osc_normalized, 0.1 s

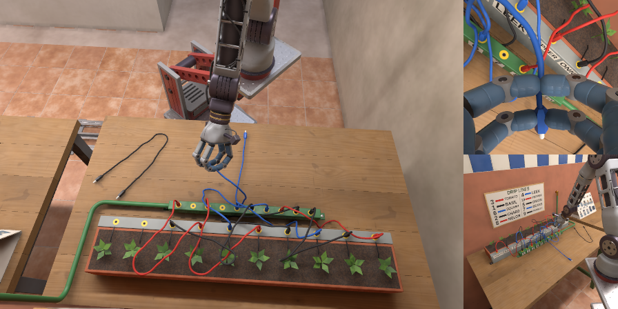R 515 -484 189, 32 -57 -76, -24 -82 52, 0, tips 19 -7 129, 18 7 130, -18 10 131, -18 -11 131. Base. Camera 810 -716 939, -33 36 -87, 72 69 1

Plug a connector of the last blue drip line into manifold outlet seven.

[0.055, -0.018, -0.026, -0.045, -0.160, -0.063, 1.00, 0.000, 0.000, 0.000, 0.000, 0.000, 0.000, 0.000, 0.000, 0.000, 0.000, 0.000, 0.000, 0.000, 0.000, 0.000]
